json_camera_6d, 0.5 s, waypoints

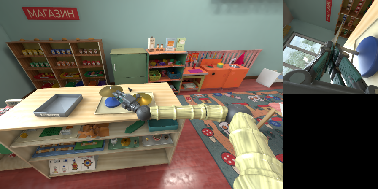R -164 -5 695, -77 -48 42, -12 76 64, 2. Base. Camera 502, 0 -82 -57
{"arm": {"position": [-0.164, -0.005, 0.695], "rotation": [0.627, -0.440, 0.643, -0.123, 0.759, 0.639], "gripper": 0.002}, "base": [0.000, 0.000, 0.000]}

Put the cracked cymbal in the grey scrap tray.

{"arm": {"position": [-0.168, -0.033, 0.664], "rotation": [0.627, -0.440, 0.643, -0.126, 0.757, 0.641], "gripper": 0.000}, "base": [0.000, 0.000, -0.001]}
